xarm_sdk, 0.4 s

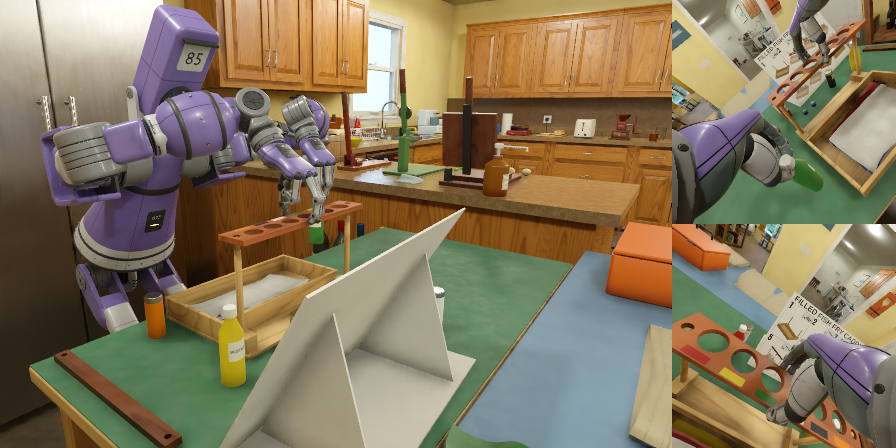R 616 -26 221, 4 -1 -100, 100 0 4, 58, tips 15 10 125, 23 83 125, 6 84 125, -10 42 56. L 465 197 210, -1 0 -100, -97 26 1, 12, tips 15 -34 125, 24 -61 126, 7 -61 126, -10 -43 56. Base. Camera 1182 -631 424, -60 76 -26, 78 62 1
right.set_servo_cartesian([616.3, -26.4, 221.3, 177.6, 0.8, 89.9])
right.set_gripper_position(513)
right.move_thumb(14.9, 10.5, 124.6)
right.move_index(23.2, 83.3, 125.2)
right.move_middle(6.3, 83.6, 125.1)
right.move_ring(-9.9, 42.0, 55.8)
left.set_servo_cartesian([465.3, 196.9, 209.7, 179.6, 0.1, -104.9])
left.set_gripper_position(107)
left.move_thumb(14.5, -33.5, 124.5)
left.move_index(24.4, -60.7, 125.5)
left.move_middle(6.7, -60.5, 125.5)
left.move_ring(-9.9, -43.3, 55.6)
base.move(0.0, 0.0, 0.0)

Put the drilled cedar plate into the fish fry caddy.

right.set_servo_cartesian([616.0, -26.2, 211.7, 177.6, 0.7, 90.0])
right.set_gripper_position(382)
right.move_thumb(17.0, 44.7, 117.5)
right.move_index(22.3, 68.4, 123.5)
right.move_middle(5.5, 67.7, 121.8)
left.set_servo_cartesian([465.1, 196.8, 210.1, 179.6, 0.1, -104.9])
left.set_gripper_position(2)
left.move_thumb(18.4, -55.5, 116.5)
left.move_index(21.7, -48.0, 121.1)
left.move_middle(6.5, -51.9, 121.9)
left.move_ring(-9.9, -42.8, 56.0)
